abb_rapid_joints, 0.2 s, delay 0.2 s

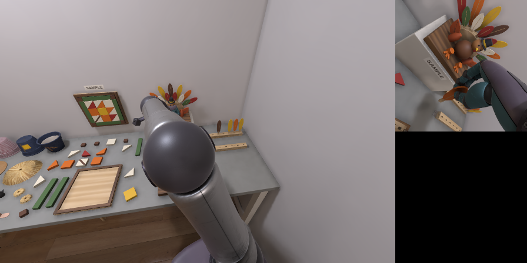R joints -46 24 -40 89 -29 42 28, 610 32 235, 0 -45 -89, 99 -12 6, 0, tips 15 40 124, 24 54 125, 6 54 125, -10 42 56, -22 42 51. Torso joints 545. Base. Head -20 40. Camera 22 126 681, 72 -26 -64, -34 -94 0
MoveAbsJ [-45.8,23.9,-39.7,88.5,-28.7,42.5,28.2], vmax, fine, tool0;
g_MoveTo 0.0;
Set_thumb [15.1,39.9,124.2];
Set_index [23.7,54.2,125.3];
Set_middle [6.3,53.7,125.2];
Set_ring [-10.0,42.4,55.9];
Set_little [-22.0,42.0,50.6];
Set_torso [545.5];
Set_base [0.0,0.0,0.0];
Set_head [-19.6,39.9];

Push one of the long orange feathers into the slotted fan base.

MoveAbsJ [-61.6,32.2,-40.6,85.9,-36.4,55.6,40.7], vmax, fine, tool0;
Set_thumb [16.9,55.6,118.2];
Set_index [21.9,46.5,122.3];
Set_middle [6.1,46.5,122.1];
Set_ring [-10.5,41.8,56.6];
Set_little [-21.6,42.0,50.5];
Set_head [-19.4,40.0];
